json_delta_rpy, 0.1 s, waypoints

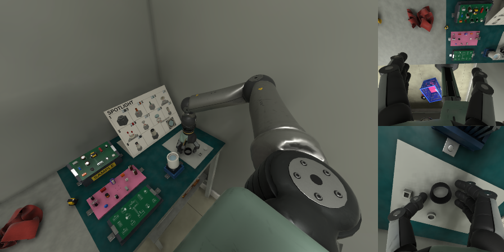R 506 -429 29, 2 1 -100, 83 56 2, 57, tips 0 -38 145, 23 36 147, 0 37 147, -23 36 147. L 564 176 503, 0 0 -100, 0 -100 0, 126, tips 0 76 145, 23 -74 147, 0 -74 147, -23 -74 147. Base. Head -44 41. Camera 116 -61 681, 54 -53 -65, -69 -72 0

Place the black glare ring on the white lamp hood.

{"right": {"position": {"x": -0.2, "y": 0.5, "z": 0.2}, "rotation": {"roll": -0.5, "pitch": 0.1, "yaw": 0.0}, "grip": 0.38, "thumb": {"thumb_x": 0.0, "thumb_y": 4.8, "thumb_z": 0.0}, "index": {"index_x": 0.0, "index_y": -5.0, "index_z": 0.0}, "middle": {"middle_x": 0.0, "middle_y": -4.9, "middle_z": 0.0}, "ring": {"ring_x": 0.0, "ring_y": -5.0, "ring_z": 0.0}}, "left": {"position": {"x": 0.4, "y": -0.1, "z": -0.4}, "rotation": {"roll": -0.1, "pitch": -0.1, "yaw": 0.0}}, "base": {"forward": 0.5, "left": 0.5, "turn_left": 0.0}, "head": {"pan": 0.7, "tilt": 0.0}}
